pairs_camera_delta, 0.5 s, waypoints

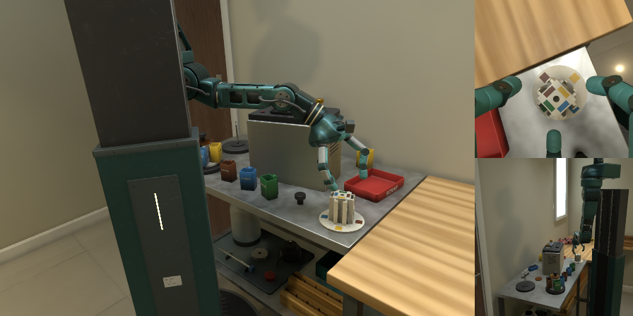R 253 51 782, 30 95 3, -93 28 25, 79, tips 0 -48 152, 42 24 153, -41 24 153. Base. Camera 470, -9 -93 -36

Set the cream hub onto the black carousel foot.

position x=+5 y=+57 z=+22 grip=-1 thumb thumb_x=+0 thumb_y=+0 thumb_z=+0 index index_x=+0 index_y=+0 index_z=+0 middle middle_x=-1 middle_y=+0 middle_z=+0 | base forward=+0 left=+0 turn_left=+0.0
